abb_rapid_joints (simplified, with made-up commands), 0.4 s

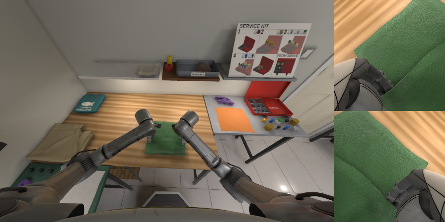R joints 17 13 -36 106 17 -106 43, 483 -105 39, -50 -1 -87, 87 2 -50, 30, tips 15 27 135, 25 74 136, 6 74 135, -11 74 132. L joints 26 26 -49 108 31 -98 53, 493 109 40, -50 6 -87, -86 10 50, 30, tips 15 -28 134, 25 -74 135, 6 -74 135, -11 -74 131. Torso joints 821. Base. Head 0 48. Camera 134 0 737, 67 0 -75, 0 -100 0
T_ROB_R: MoveAbsJ [17.3,12.7,-36.0,106.3,16.6,-105.7,43.3], v10, fine, tool0;
T_ROB_R: g_MoveTo 30.4;
T_ROB_R: Set_thumb [14.7,27.4,134.6];
T_ROB_R: Set_index [24.9,73.8,135.5];
T_ROB_R: Set_middle [6.5,74.1,135.2];
T_ROB_R: Set_ring [-11.3,73.9,131.6];
T_ROB_L: MoveAbsJ [26.1,25.5,-48.8,107.6,31.4,-97.8,52.9], v10, fine, tool0;
T_ROB_L: g_MoveTo 30.1;
T_ROB_L: Set_thumb [14.8,-27.5,134.3];
T_ROB_L: Set_index [25.1,-73.6,135.4];
T_ROB_L: Set_middle [6.2,-73.9,135.2];
T_ROB_L: Set_ring [-11.4,-74.5,131.1];
Set_torso [820.6];
Set_base [0.0,0.0,0.0];
Set_head [-0.1,48.1];

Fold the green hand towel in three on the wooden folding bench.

T_ROB_R: MoveAbsJ [18.8,12.6,-35.3,104.5,17.3,-105.2,42.8], v40, fine, tool0;
T_ROB_R: g_MoveTo 30.7;
T_ROB_R: Set_thumb [15.0,26.7,134.6];
T_ROB_R: Set_index [24.6,74.1,135.4];
T_ROB_R: Set_middle [6.4,74.1,135.2];
T_ROB_R: Set_ring [-11.3,74.0,131.6];
T_ROB_L: MoveAbsJ [27.5,25.1,-48.4,105.6,32.1,-97.3,52.2], v40, fine, tool0;
T_ROB_L: Set_thumb [14.6,-27.3,134.1];
T_ROB_L: Set_index [25.3,-74.4,135.6];
T_ROB_L: Set_middle [6.2,-73.8,135.3];
T_ROB_L: Set_ring [-11.3,-74.7,131.1];
